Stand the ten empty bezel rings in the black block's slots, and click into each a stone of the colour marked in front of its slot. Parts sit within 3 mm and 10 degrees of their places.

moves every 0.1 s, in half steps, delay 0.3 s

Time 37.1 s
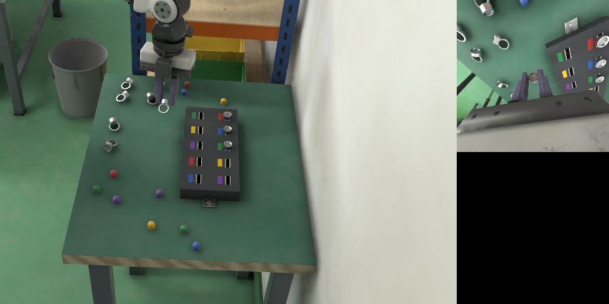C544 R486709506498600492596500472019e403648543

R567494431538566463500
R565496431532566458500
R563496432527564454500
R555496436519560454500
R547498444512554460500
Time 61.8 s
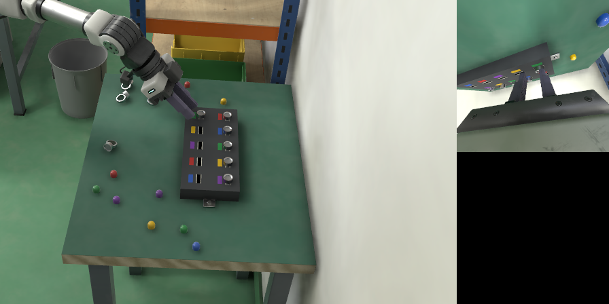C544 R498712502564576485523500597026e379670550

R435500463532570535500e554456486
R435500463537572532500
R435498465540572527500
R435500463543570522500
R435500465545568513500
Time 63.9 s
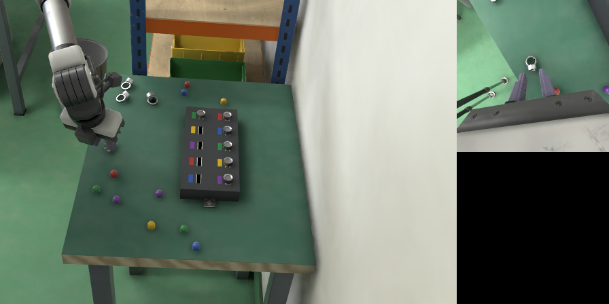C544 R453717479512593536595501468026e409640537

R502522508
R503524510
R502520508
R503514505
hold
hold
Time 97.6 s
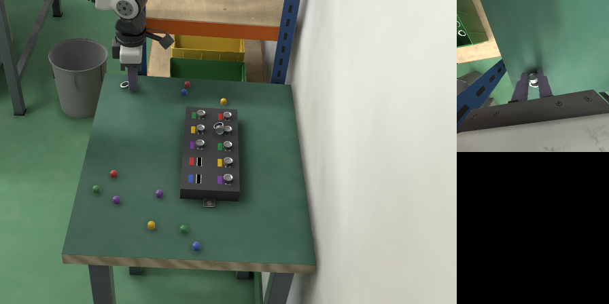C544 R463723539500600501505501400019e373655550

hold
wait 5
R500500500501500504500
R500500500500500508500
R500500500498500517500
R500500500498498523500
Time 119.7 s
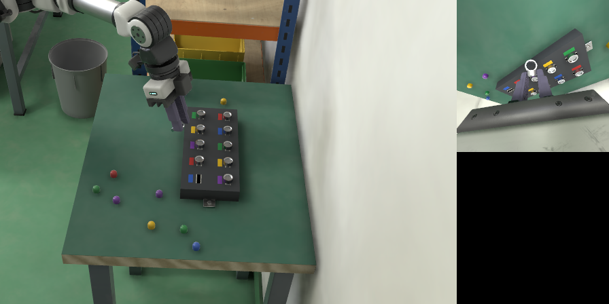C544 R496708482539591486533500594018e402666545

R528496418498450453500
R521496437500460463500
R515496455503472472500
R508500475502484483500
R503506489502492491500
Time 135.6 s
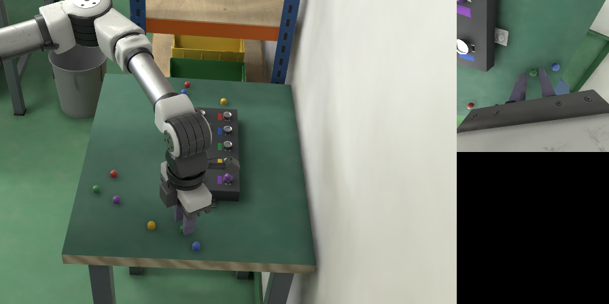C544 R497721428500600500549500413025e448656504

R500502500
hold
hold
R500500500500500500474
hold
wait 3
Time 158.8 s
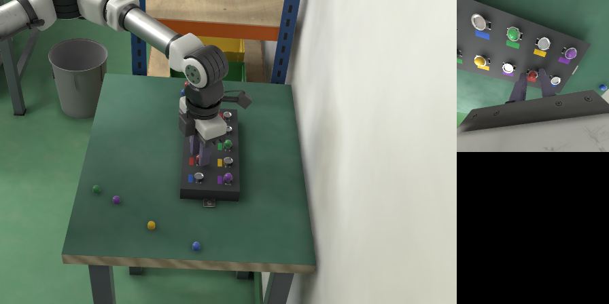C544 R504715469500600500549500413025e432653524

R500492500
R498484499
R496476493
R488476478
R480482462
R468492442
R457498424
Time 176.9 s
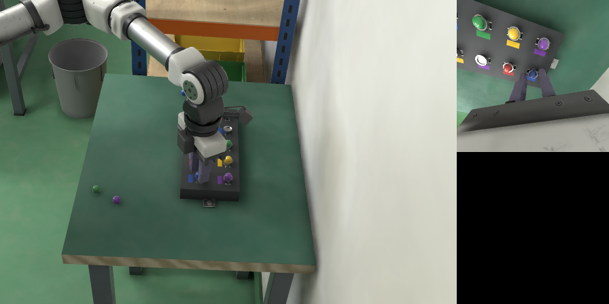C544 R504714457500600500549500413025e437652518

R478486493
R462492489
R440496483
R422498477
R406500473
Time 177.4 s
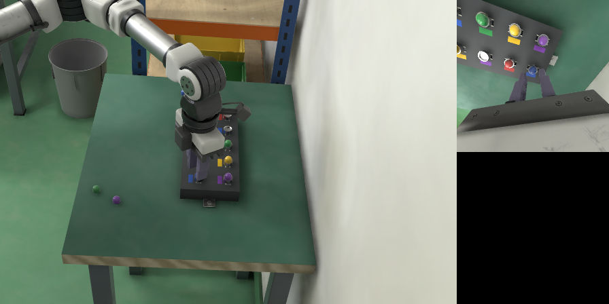C544 R502711456500600500549500413025e437650518

R399500471
R402500472
R411504476
R431514481
R451522486
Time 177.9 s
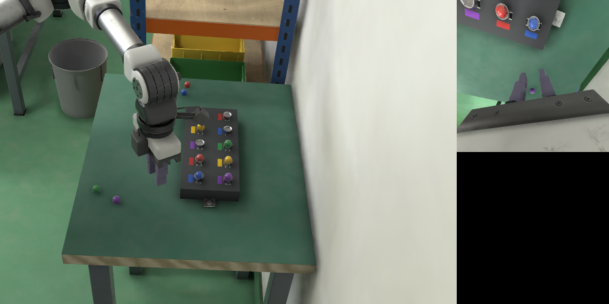C544 R477711449500600501549500413025e428647526

R471530491
R486532495
R495524497
R500512500
hold
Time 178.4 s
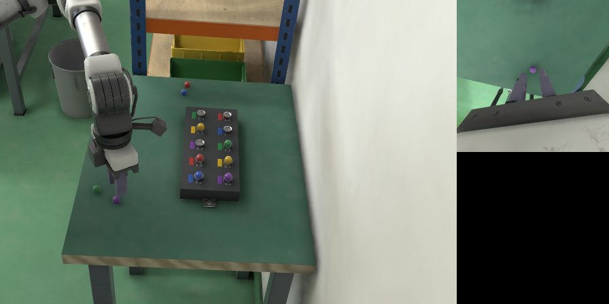C544 R463716446500600501549501413025e427648528

R500502500
hold
R500500500
hold
hold
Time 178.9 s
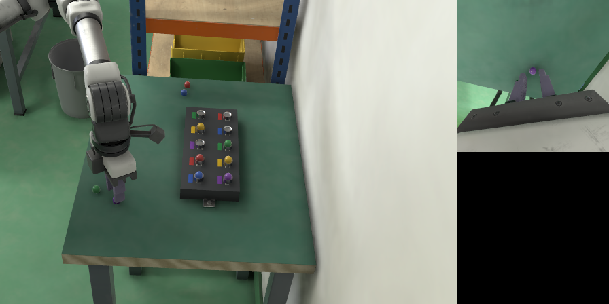C544 R463719445500600500549500413025e427649527

R500506500
R500512500
R500516500
R500516500
R500514500
R500510500
hold
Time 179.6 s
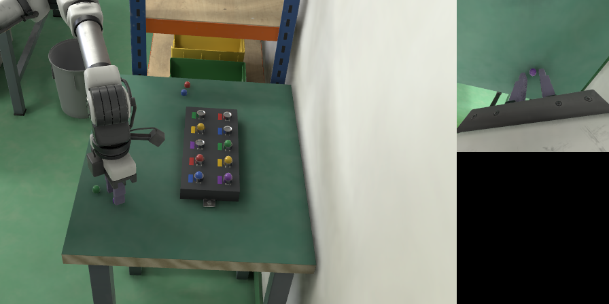C544 R463721445500600500549501413025e427650527

hold
hold
R500500500500500500474
hold
hold
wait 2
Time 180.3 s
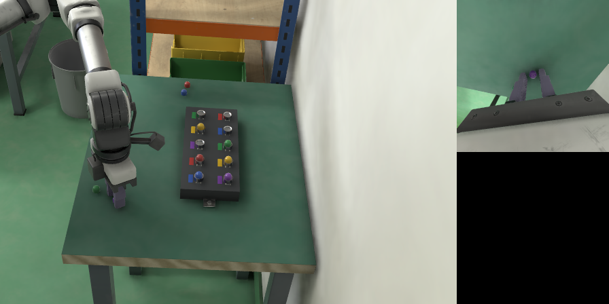C544 R463723445500600500549500413025e428651527

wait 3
R500496500
R500490500
R502474501
R505460505
R517452516
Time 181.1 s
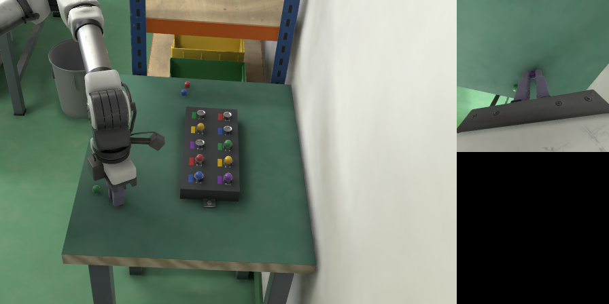C544 R463722445500600500549500413012e428651527

R530452527
R548466541
R562480556
R574492567
R579498572
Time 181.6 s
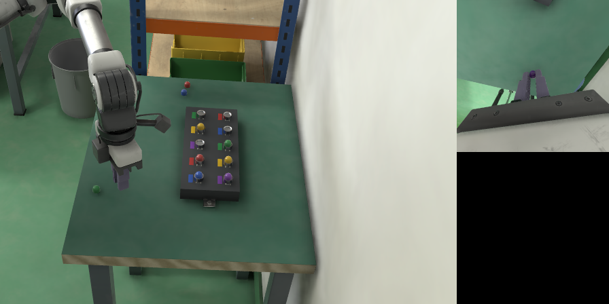C544 R468712450500600500549500413012e424646529

R582500576
R584500575
R578502568
R568502561
R554500548
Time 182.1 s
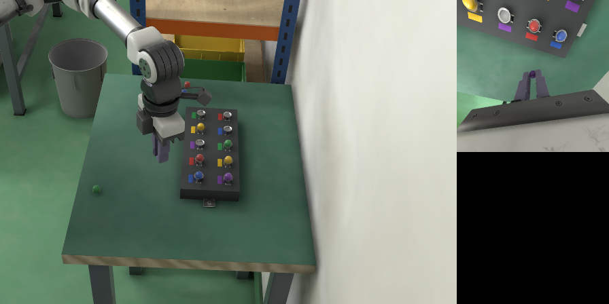C544 R488710468499600500549500413012e424649530

R538502533
R522506519
R510508508
R505506503
hold
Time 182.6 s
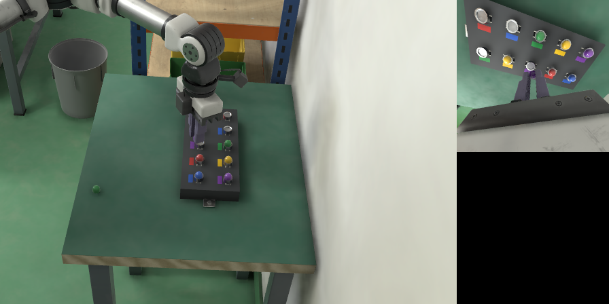C544 R503710481500600500549500413012e427651528

hold
R499500498
hold
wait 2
R500504500
R498506501
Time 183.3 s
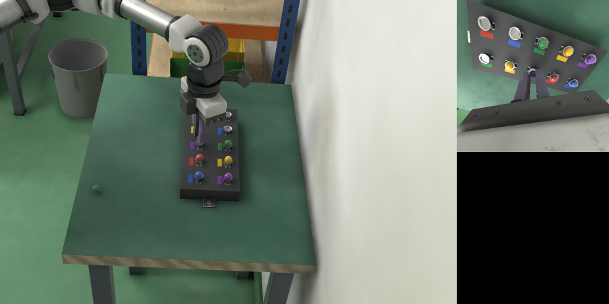C544 R504711481500600500549500413012e427652528

R498510501
R500510500
R500510500
R500510500
R500512500
R500512500
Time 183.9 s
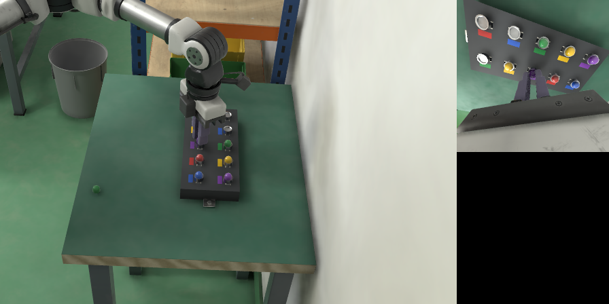C544 R504713481500600500549500413012e427653529

R500512500
hold
R500506500
R500502500
R500500500
hold
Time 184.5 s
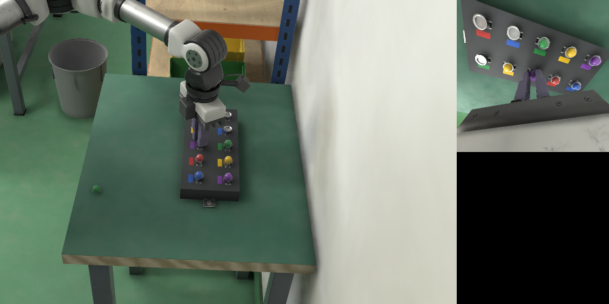C544 R504714481500600500549500413012e427653529

hold
R500500500500500500513
hold
hold
hold
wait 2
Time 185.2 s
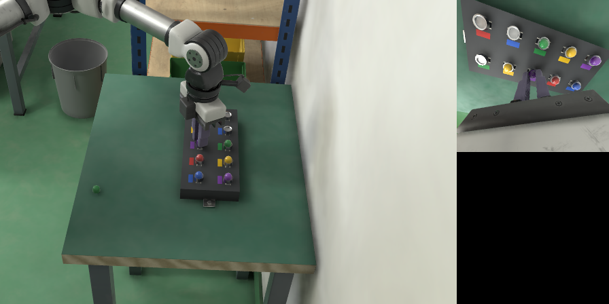C544 R504714481500600500549500413025e427653529

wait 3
R500498500
R498494499
R493492496
R478494487
R461496479
R441498466
R424498454
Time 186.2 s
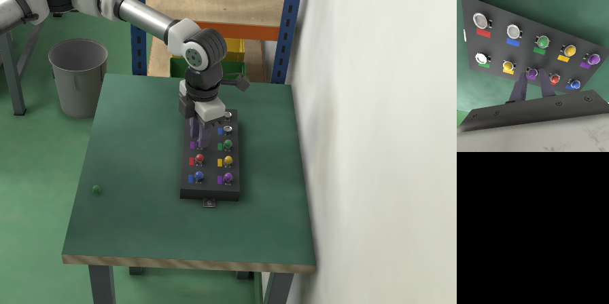C544 R503713481500600500549500413025e426652529

R407500446
R397500440
R395500439
R395500439
R402502443
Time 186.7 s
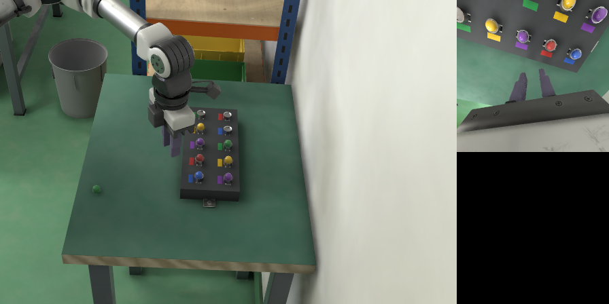C544 R483713470500600501549500413025e419649534

R412502449
R432508460
R451516472
R473522482
R487526491
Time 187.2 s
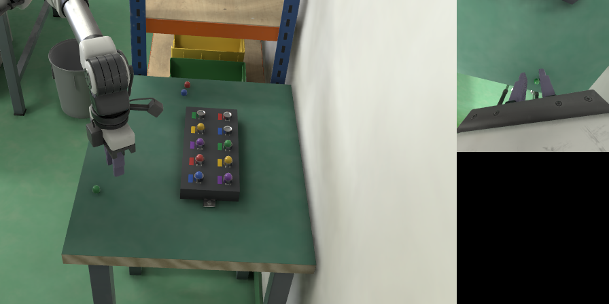C544 R457713455500600501549501413025e416646535

R495520497
R498512501
R500504500
hold
hold
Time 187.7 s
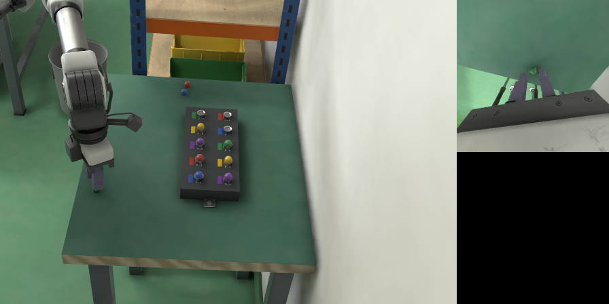C544 R452718452500600501549501413025e417648535

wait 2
R500506500
R500512500
R500516500
R500516500
R500514500
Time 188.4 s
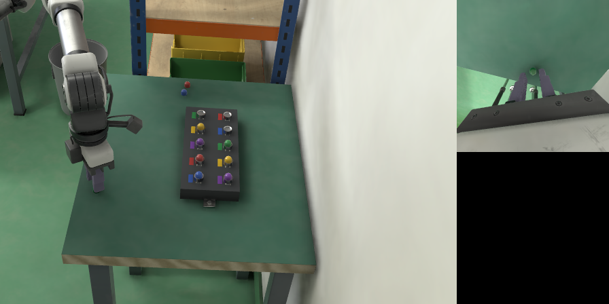C544 R452720452500600500549501413025e417648535

R500510500
hold
hold
hold
R500500500500500500474
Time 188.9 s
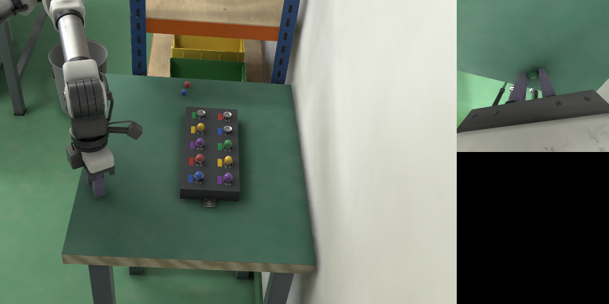C544 R452723452500600500549501413025e418650535

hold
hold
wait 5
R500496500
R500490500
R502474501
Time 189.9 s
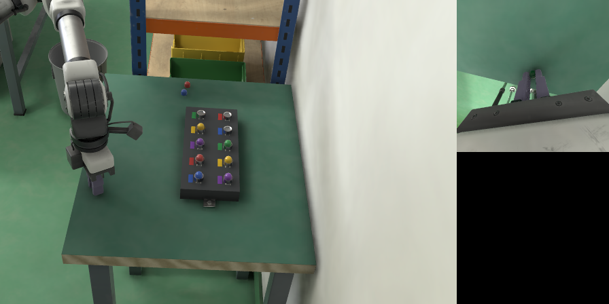C544 R452723452500600500549501413012e418650535

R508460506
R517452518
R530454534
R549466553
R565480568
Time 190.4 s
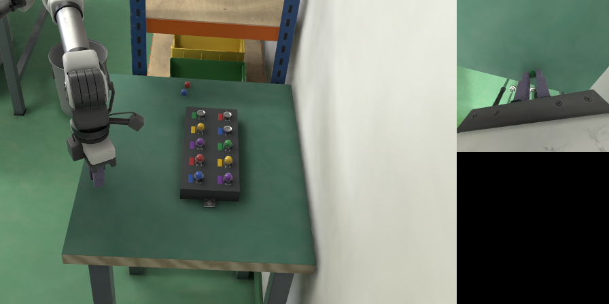C544 R453717453500600500549500413014e417648535

R577490581
R584498590
R587500593
R587502593
R589502592
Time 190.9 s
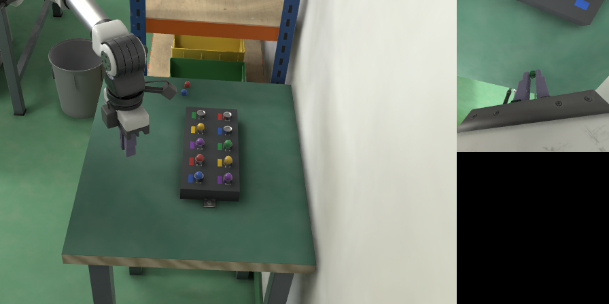C544 R472710472499600500549500413012e411648538

R586500591
R581500586
R572502576
R557502557
R540502541
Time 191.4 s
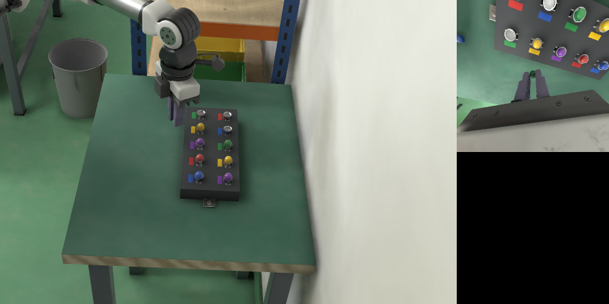C544 R495710496499600500549500413012e414651537

R523504523
R513508509
R505508503
hold
R500502500
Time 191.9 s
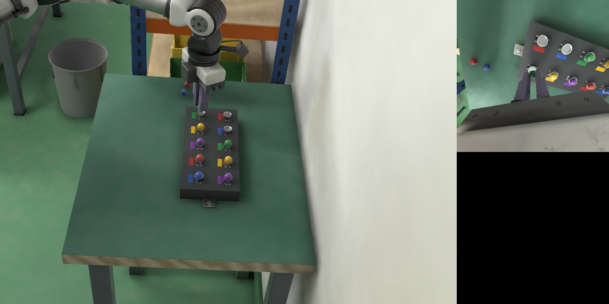C544 R504711506500600500549500413012e419653535

hold
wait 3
R500502500
R500506500
R500510500
R500510500
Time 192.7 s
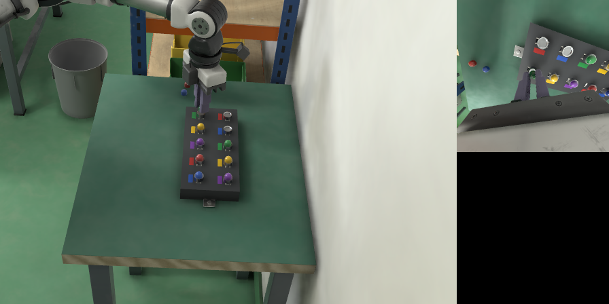C544 R505712506500600500549500413012e419653535

R500510500
R500510500
R500510500
R500512500
R500512500
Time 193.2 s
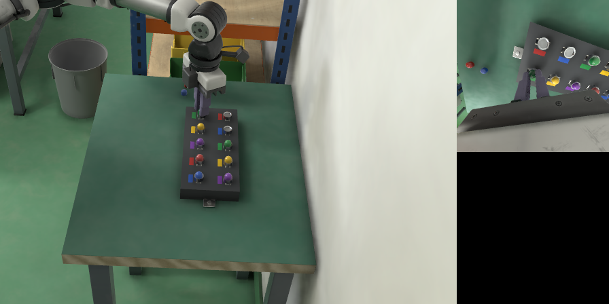C544 R505714506500600500549500413012e419655535

hold
R500508500
R500502500
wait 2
R500502500498500501513
hold
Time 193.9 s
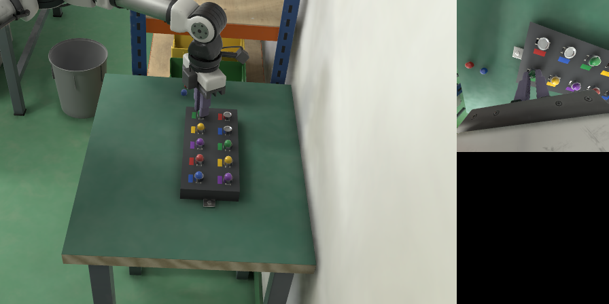C544 R505714506500600500549500413012e419655535

hold
hold
hold
hold
hold
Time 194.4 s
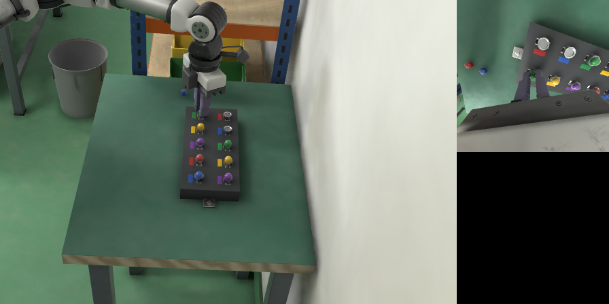C544 R504714506500600499549500413019e419655535

hold
R500496500
R498492501
R499482504
R497476511500496500500
R493478529500488500500
R489484551500478500500
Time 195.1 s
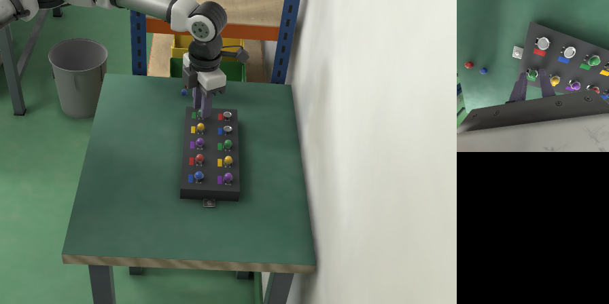C544 R504713506500600499549499413025e418654535

R481490575500468500500
R476496595500462500500
R474502604500458500500
R475508600500458500500
R478520582502466501500
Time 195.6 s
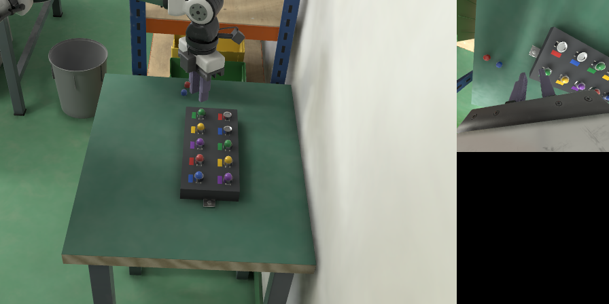C544 R501709519500600499564499423025e412652539

R483532562502474501500
R491538537500484500500
R497538519
R500526506500498500500
R500516500
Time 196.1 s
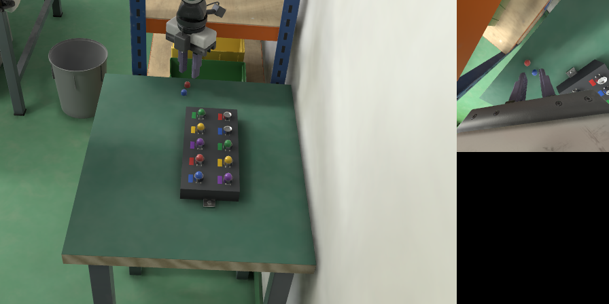C544 R496714541500600500585500447025e406655542

hold
R500502500
hold
hold
hold
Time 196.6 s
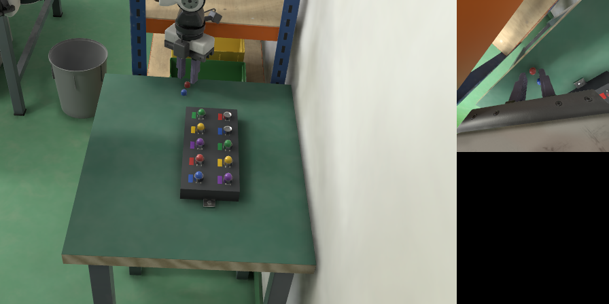C544 R496719543500600499586500449025e406657543

R500504500
R500510500
R500516500
R500518500
R500514500
R500510500
hold
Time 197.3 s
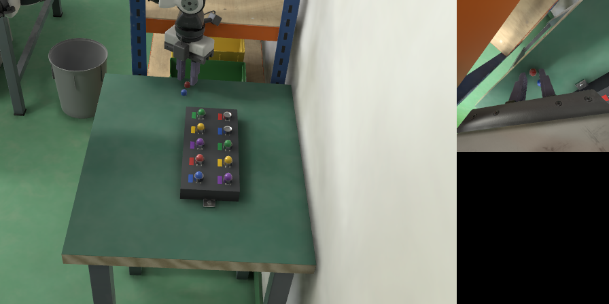C544 R496721543500600499586500449025e406658543

hold
hold
R500500500500500500475
hold
hold
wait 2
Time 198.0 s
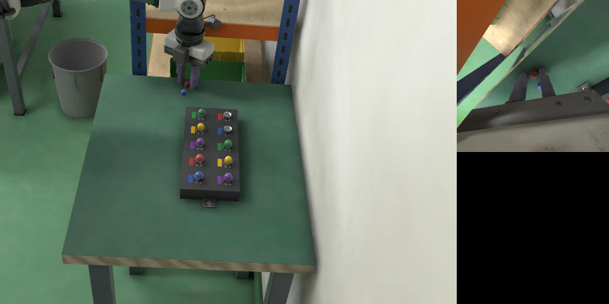C544 R496723543500600499586500449025e406659543

hold
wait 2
R500496500
R499488498
R501474498
R504460493
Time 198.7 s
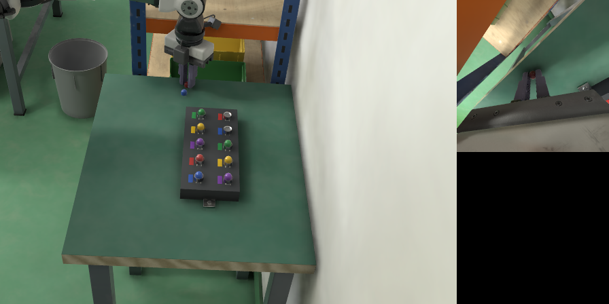C544 R496723543500600499586500449012e406659543

R513452480
R524452465
R538466447
R548480431
R556492415
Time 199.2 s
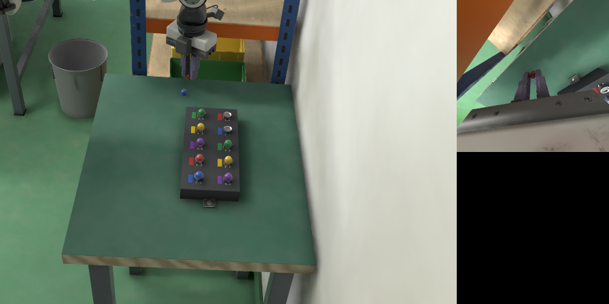C544 R498714540500600499586500449012e407655542

R561496409
R558500412
R552502422
R541502437
R529502455
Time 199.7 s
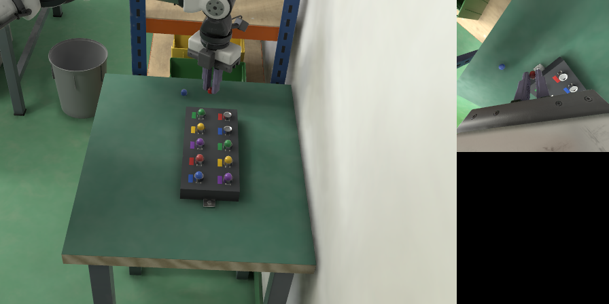C544 R511710519499600500586500449012e420653533

R516504475
R508506490
R503506497
R502506499
hold
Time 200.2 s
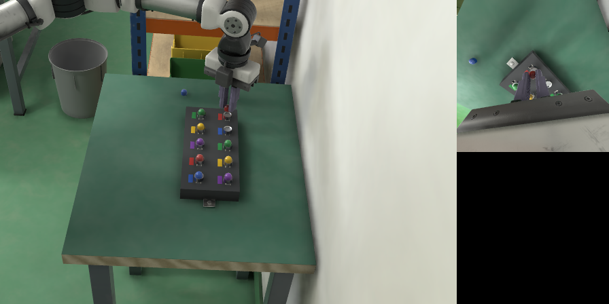C544 R520711506500600500586500449012e431654525

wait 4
R500502500
R500506500
R500508500
R500510500
R500510500
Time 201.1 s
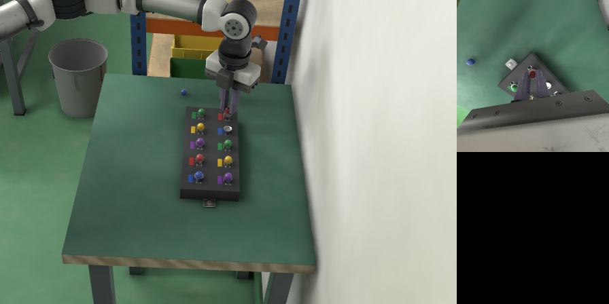C544 R520712506500600499586500449012e431654525

R500512500
R500512500
R500512500
R500512500
R500512500500500500500
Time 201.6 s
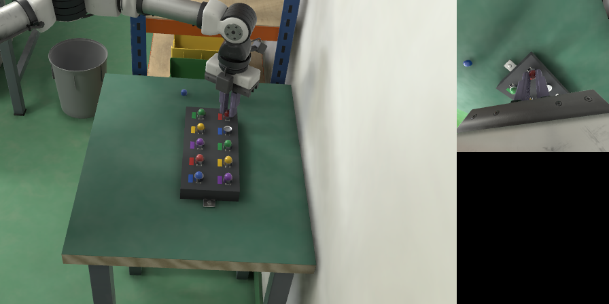C544 R520714506500600500586500449012e431655525

R500508500
R500502500
hold
hold
R500502500500500500513
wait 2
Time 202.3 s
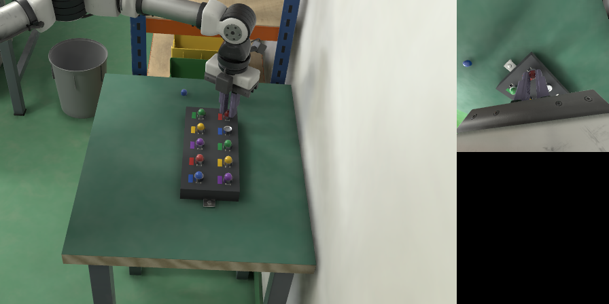C544 R520714506500600500586500449012e431655525

hold
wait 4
R500496500
R500492500
R499484502
R495476505500502500500
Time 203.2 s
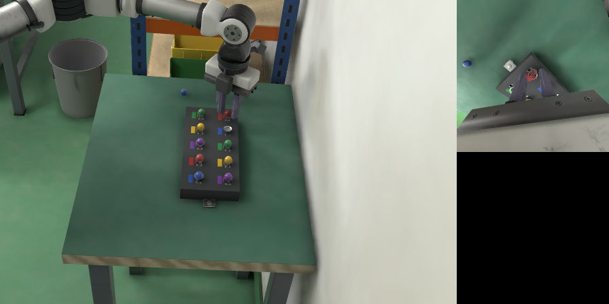C544 R520714506500600500586500449025e431655525

R485476514500508500500
R474482526500516500500
R462492543500522500500
R450498554500528500500
R439500566500534500500
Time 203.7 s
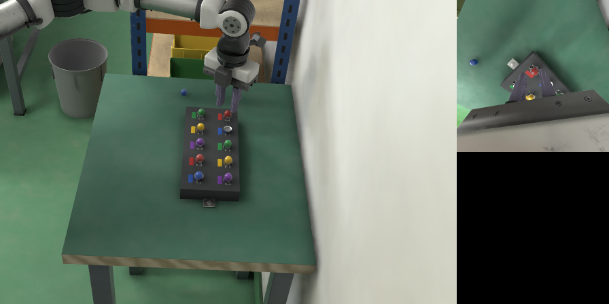C544 R518710508500600500584500446025e430653526

R434500571500538500500
R437502568501536502500
R444508560501532502500
R456520547500526500500
R470532535500518500500
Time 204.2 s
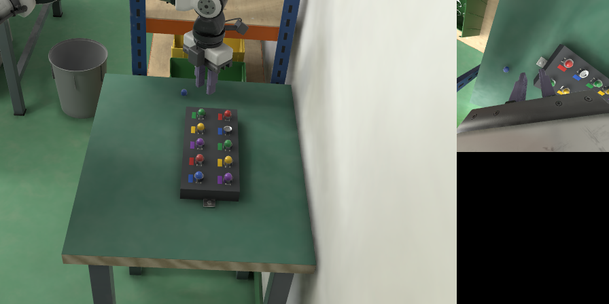C544 R503709525501600500564499423025e412652539

R482538519501510502500
R492538508501506502500
R497528503500502500500
R499516502
hold
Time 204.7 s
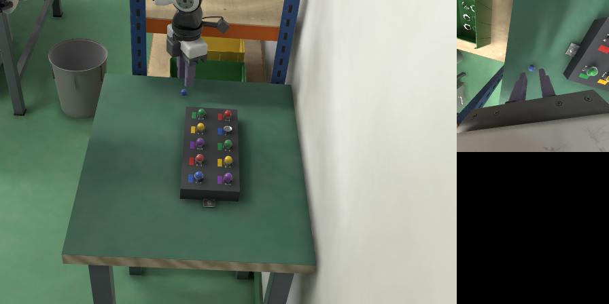C544 R494715534500600500549500413025e404656543

hold
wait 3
R500506500
R500512500
R500516500
R500516500
